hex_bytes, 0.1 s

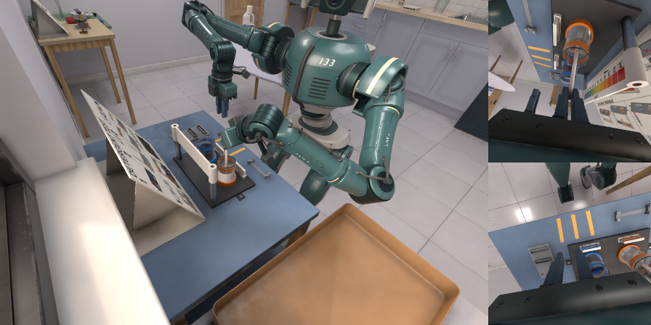R -50 454 770, 0 100 0, 60 0 -80, 22. L -23 426 562, -43 70 57, -80 0 -60, 7. Base. Camera 599, 4 67 74, 100 -7 0

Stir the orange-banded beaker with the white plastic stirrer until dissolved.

800800800800800800CBB800800800800800800FFF800800800
